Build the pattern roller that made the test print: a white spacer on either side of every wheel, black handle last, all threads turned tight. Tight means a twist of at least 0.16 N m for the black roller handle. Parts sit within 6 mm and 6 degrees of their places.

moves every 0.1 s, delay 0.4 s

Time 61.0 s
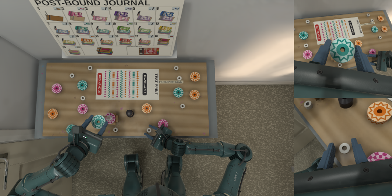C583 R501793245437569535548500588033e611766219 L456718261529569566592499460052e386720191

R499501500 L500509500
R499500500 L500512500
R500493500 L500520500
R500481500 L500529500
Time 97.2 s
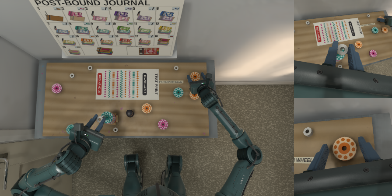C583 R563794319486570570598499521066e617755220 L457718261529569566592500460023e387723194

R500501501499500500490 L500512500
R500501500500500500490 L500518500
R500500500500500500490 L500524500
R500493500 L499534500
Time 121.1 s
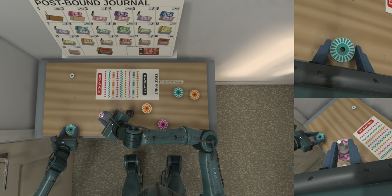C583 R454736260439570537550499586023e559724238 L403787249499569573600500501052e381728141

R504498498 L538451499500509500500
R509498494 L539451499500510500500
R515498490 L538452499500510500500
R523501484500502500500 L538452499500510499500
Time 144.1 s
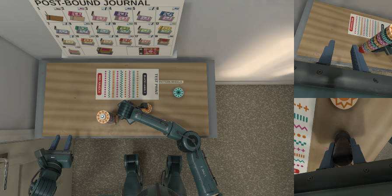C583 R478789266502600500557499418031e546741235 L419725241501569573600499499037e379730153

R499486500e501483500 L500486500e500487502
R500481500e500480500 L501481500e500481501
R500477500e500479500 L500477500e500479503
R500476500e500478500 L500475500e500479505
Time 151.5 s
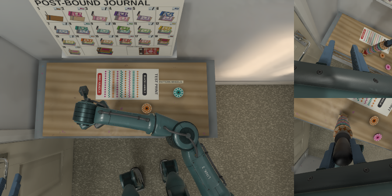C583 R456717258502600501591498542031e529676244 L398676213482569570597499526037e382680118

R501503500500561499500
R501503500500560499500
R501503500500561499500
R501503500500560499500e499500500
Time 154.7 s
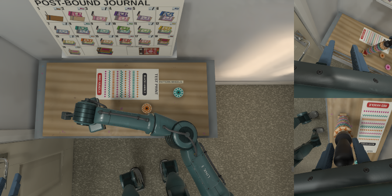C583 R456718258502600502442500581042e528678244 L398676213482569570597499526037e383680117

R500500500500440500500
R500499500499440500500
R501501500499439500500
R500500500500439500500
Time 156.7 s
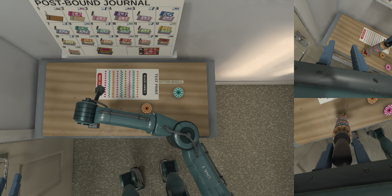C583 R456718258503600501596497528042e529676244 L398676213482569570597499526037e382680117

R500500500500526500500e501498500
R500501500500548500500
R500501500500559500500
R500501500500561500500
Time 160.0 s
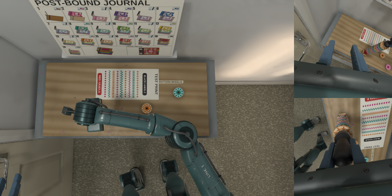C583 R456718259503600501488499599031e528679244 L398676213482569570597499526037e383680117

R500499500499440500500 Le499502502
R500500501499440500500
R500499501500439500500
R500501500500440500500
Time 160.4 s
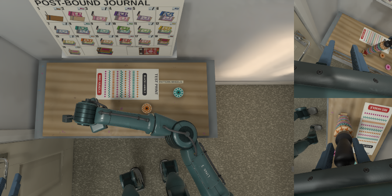C583 R457719258503600502433501574042e528678244 L398675213482569570597499526037e382681118

R499500500500439500500
R500500500499440500500e501496501
R500500500499440500500
R500500500500439500500
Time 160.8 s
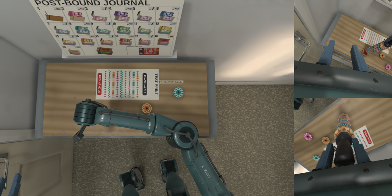C583 R457719259503600503400502507042e529678245 L398675213482569570597499526037e382680118

R499500499500439501500
R500500500500440500500
R500500500500440500500e501497500
R500500500500439500500
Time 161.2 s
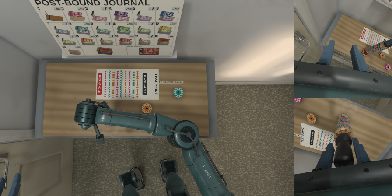C583 R456719258501600502440502420042e529677245 L398676213482569570597499526037e382680117

R500500500500439500500
R500500500499440500500
R500500500499440500500e499497499
R500500500500439500500
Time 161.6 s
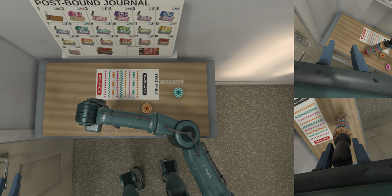C583 R456719258501600501512501401042e530677245 L398676213482569570597499526037e382680118

R500500500500439500500
R500500499500439500500
R500500500500440500500e501497499
R500500500500440500500
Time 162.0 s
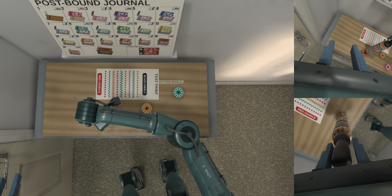C583 R456719258501600500590499456042e530676245 L398676213482569570597499526037e382681118

R500500500500441500500
R500500500499447500500
R500500500499457500460
R500500500500476500460
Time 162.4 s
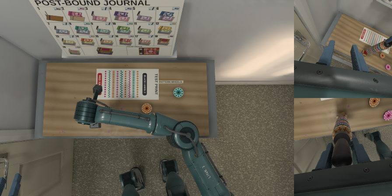C583 R457719258503600500595498530042e529676244 L398676213482569570597499526037e382681118

R500500500500497500461
R500500500500526500500e503497500
R500500500500548500500
R500500500501559500500
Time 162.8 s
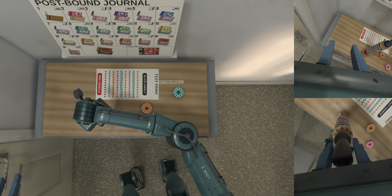C583 R456719258504600500552498585032e528676244 L398676213482569570597499526037e382681118

R500500500501561500500
R501500501501561500500
R501500501501561499500e501500501
R500500501500561499500
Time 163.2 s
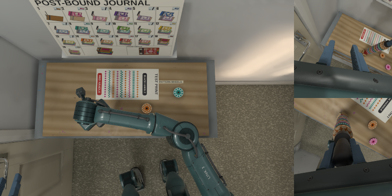C583 R456719258503600499584498554031e529676244 L398676213482569570597499526037e382681118

R500500500500561499500e499498500
R501501500500561499500
R501501500500561499500
R501501500500561499500
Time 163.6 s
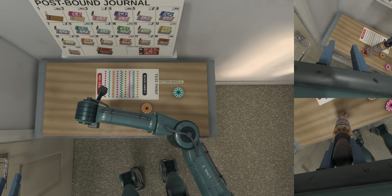C583 R456719258501600500591499459031e530677245 L398675213482569570597499526037e382680117

R501501500500561499500e498498500
R500501500500561499500
R500501500500561499500
R500501500500561499500
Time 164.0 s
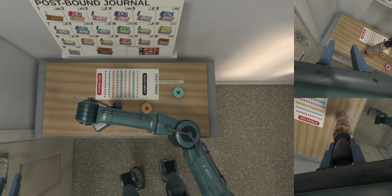C583 R456719259500600501536501407031e530678245 L398676213482569570597499526037e382680118

R501501500500560499500e500500499
R501501500501561499500
R501501500501561499500
R501501500501561499500
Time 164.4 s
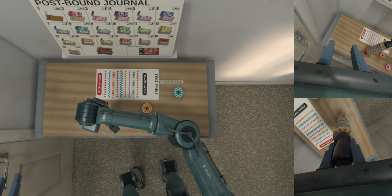C583 R456719259501600502441502419031e530678245 L398676213482569570597499526037e382680117

R501501500501561499500e498499499
R501501500500561499500
R501501500500561499500
R501501500500561498500
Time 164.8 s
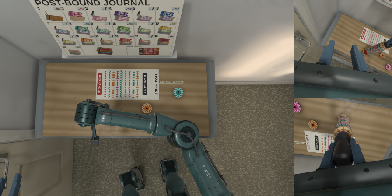C583 R456719258502600502402502483031e529678245 L398676213482569570597499526037e382681118

R501501500500559498500
R501501500500553499500e499499499
R501501500500543499500 Le500499499
R501501500500526499500
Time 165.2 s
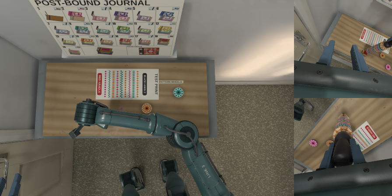C583 R457719259502600502432501573031e529679244 L398676213482569570597499526037e382681118

hold
hold
R500501500
R500501500500499499511
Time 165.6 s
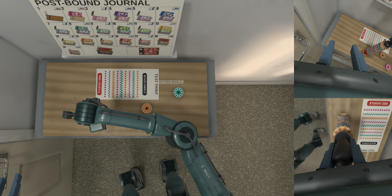C583 R457719259503600501486500599031e528678244 L398675213482569570597499526037e382680118

R500501500500497499500
R500501500500491500500
R500500500499471500500
R500500500499452500500
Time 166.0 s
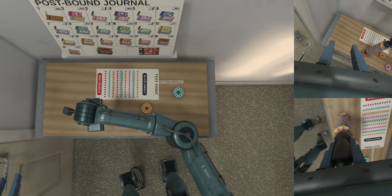C583 R457719258503600501488499599032e528678244 L398676213482569570597499526037e382680118

R500500500500442500500
R500500500500439500500
R500500500499439500500
R499500500499440500500e503497500
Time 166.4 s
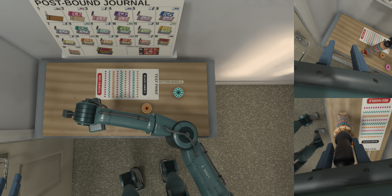C583 R457719259504600501460501592042e528678244 L398676213482569570597499526037e382680118

R499500501500440500500 Le500500500
R500499501500440500500
R500499500499439500500
R500501499499439500500
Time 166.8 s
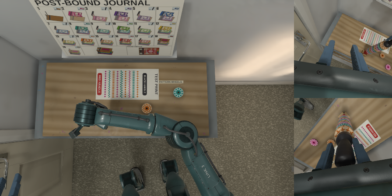C583 R457720258503600502402502517042e529678245 L398676213482569570597499526037e382681118

R499500500500440500500
R500500500500440500500e501497501
R500500500500439500500
R500500500499439500500
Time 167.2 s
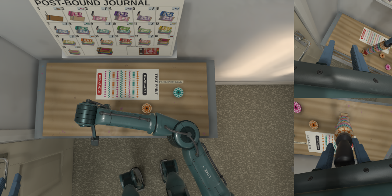C583 R457719259502600502424503435042e530678245 L398676213482569570597499526037e382680118

R500500499499439500500
R500500499500440500500e500498500
R500500500500440500500
R500499500500440500500
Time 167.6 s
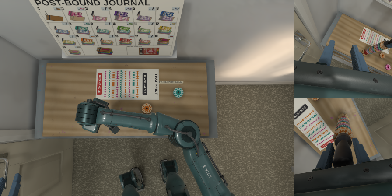C583 R457719259500600502491502400042e530677245 L398675213482569570597499526037e382680117

R500500499499439500500
R500500499499439500500e498496499
R500500500500440501500
R500500501500440501500
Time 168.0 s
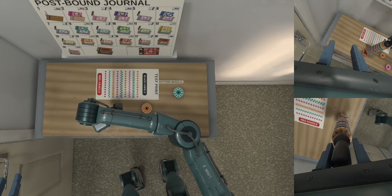C583 R457719258501600500578499437042e530677245 L398676213482569570597499526037e382681118

R501501501500439500500
R500500500500440500500
R500500500500447500500e499497499
R500500500500458500460
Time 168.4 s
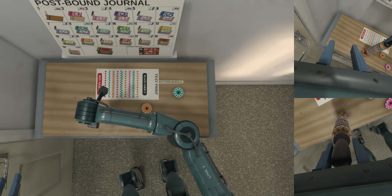C583 R457719258501600499600499509042e529677245 L398675213482569570597499526037e382680118

R500500500500477500460
R500500500500498500460
R500500500500525500500
R500500500500548500500
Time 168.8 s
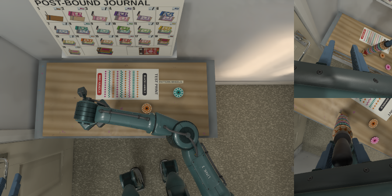C583 R457720258503600500562498578042e529676244 L398676213482569570597499526037e382681118

R500500500500559500500e503499501
R500500500500561500500
R500500501501561499500
R500500501501561499500
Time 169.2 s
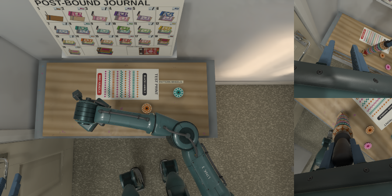C583 R457720258503600499578498563031e529677244 L398676213482569570597499526037e382680118

R501500500500561499500
R501500500500561499500e501498501
R501500500500560499500
R501501500500561499500
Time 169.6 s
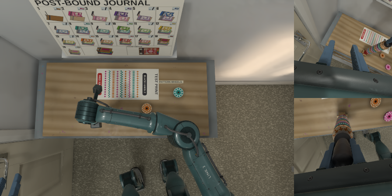C583 R456720258501600499600499490031e530677245 L398676213482569570597499526037e382681118

R501501500500561499500
R500501500500561499500
R500501500500561499500e498497499
R501501500500561499500
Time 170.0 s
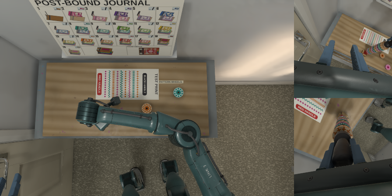C583 R456720258500600500556501417031e531677246 L398675213482569570597499526037e383680117

R501501501500561499500
R500501501501561500500
R500501500501561499500
R501501500501561499500e497499499
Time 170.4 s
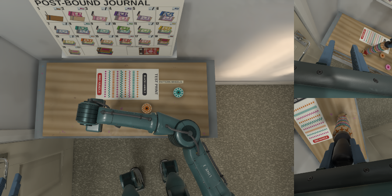C583 R457720258501600502461502408031e530677245 L398676213482569570597499526037e382680117

R501501500501561499500
R502501501501560499500
R501501500501561499500
R501501500500561498500
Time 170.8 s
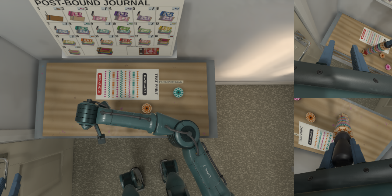C583 R456720258501600502408502462031e530678245 L398676213482569570597499526037e382680117

R501501500500561498500e496498498
R501501500500560499500 Le500501501
R501501499500553499500
R500501499500543499500
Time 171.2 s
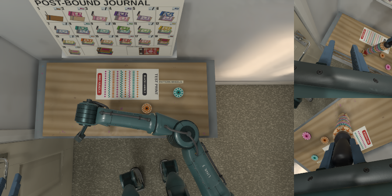C583 R457720259502600502417501556031e529679245 L398676213482569570597499526037e382680118

R500501499500525499500
hold
hold
R500501500499500499500
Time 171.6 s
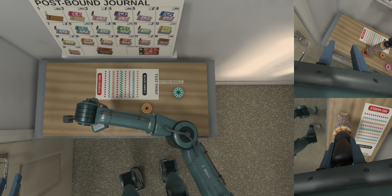C583 R457720259503600501473500596031e528679244 L398676213482569570597499526037e382680118

hold
hold
R500501499499497500511
R500501499499491500500
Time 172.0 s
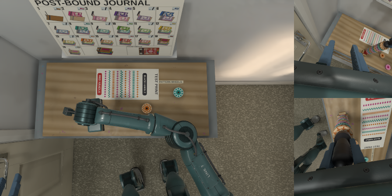C583 R457720259504600501487499599031e528680244 L398675213482569570597499526037e382680118

R500501499499471499500e501498499
R500500500500451500500
R500500501500442500500
R500500501500440500500e503497501
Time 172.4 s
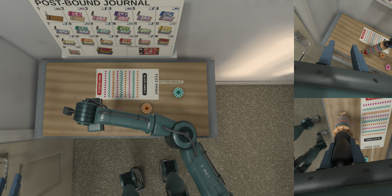C583 R457720258504600501482500598040e528680244 L398676213482569570597499526037e382680118

R500500500500439500500
R500500500499439500500
R500500500499439500500e503496502
R500500501500440500500 Le501498498
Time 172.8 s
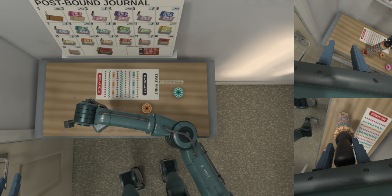C583 R457720259504600503418502558042e529679244 L398676213482569570597499526037e382681118

R500500500500440500500
R499501499500439500500
R499499500500439500500e502497501
R500500500499440500500
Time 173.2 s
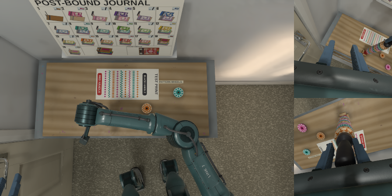C583 R457720259502600504404503474042e530677245 L398675213482569570597499526037e383680117

R500499500499440500500
R500500500500439500500
R500500500500439500500e501497500
R500500499500440500500
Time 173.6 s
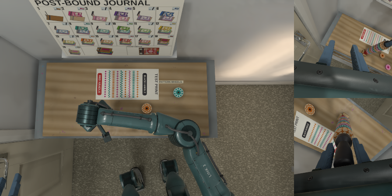C583 R457720259500600503459502409042e531678246 L398676213482569570597499526037e382680118

R500500500500440500500
R500501499500439500500
R500500500500439500500e498497499
R500500500500439500500
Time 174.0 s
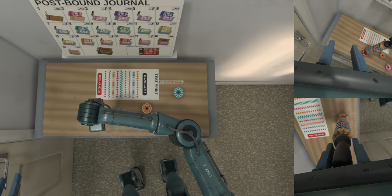C583 R457720258500600501544501410042e531677246 L398675213482569570597499526037e382680118

R500499500500440500500
R500500499499440500500
R500500500499440500500e499497498
R500500500500441500500
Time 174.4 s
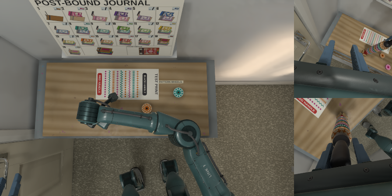C583 R457720258501600499594499466042e530677245 L398676213482569570597499526037e382680118

R500500501500447501500
R500500500500457500460
R501500500500477500460
R500500500500498500460
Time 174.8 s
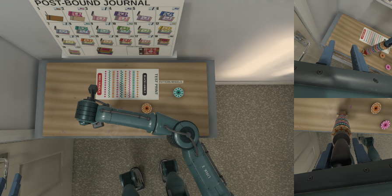C583 R457720258503600499586498551042e529676244 L398676213482569570597499526037e382681118

R500500500500525500467
R500501500500548500500e503499501
R500501500500559500500
R500501501500560500500
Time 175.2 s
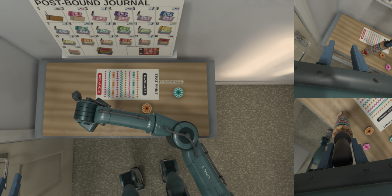C583 R457720258504600499554499584031e529677244 L398676213482569570597499526037e382680118

R500501501500561500500
R500501501501561499500e502500501
R500501501501561499500
R501501501500561499500
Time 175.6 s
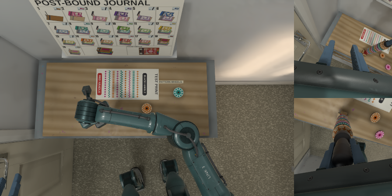C583 R457720258502600498594499534031e530677245 L398676212482569570597499526037e382681118

R501501500500561499500
R501501500500561499500e502498500
R500501501500561499500 Le500500501
R500501501500561499500
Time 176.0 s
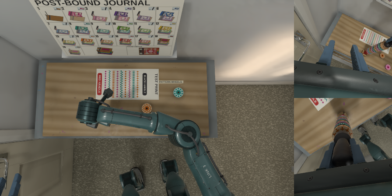C583 R457720258499600499580500440031e531678246 L398676213482569570597499526037e382680118

R500501500500561499500
R501501500501561499500
R501501500501561499500
R501501500501561499500
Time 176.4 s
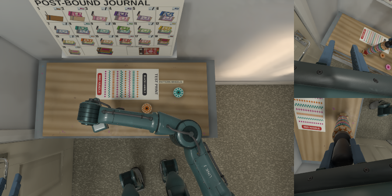C583 R457720259500600501504501400031e531677246 L398675213482569570597499526037e382680118

R501501501501561499500
R501501501501561499500
R501501501501562499500e497498499
R501501500501562499500 Le500500500
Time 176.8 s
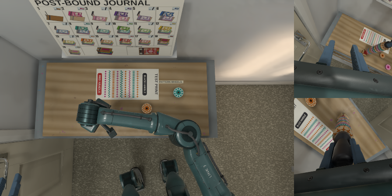C583 R457720258501600502433502425031e530678245 L398676213482569570597499526037e382680118

R502501500501562498500
R502501500501562498500
R502501501500562498500e497500498
R502501500500560498500
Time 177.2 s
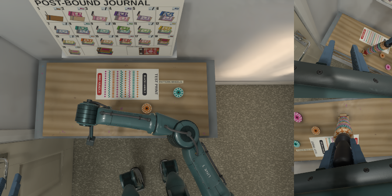C583 R457720258502600502400502504032e530678245 L398675213482569570597499526037e383680117

R502500499499554498500
R501500498499544499500
R501500499499526499500
R501500499499510499500
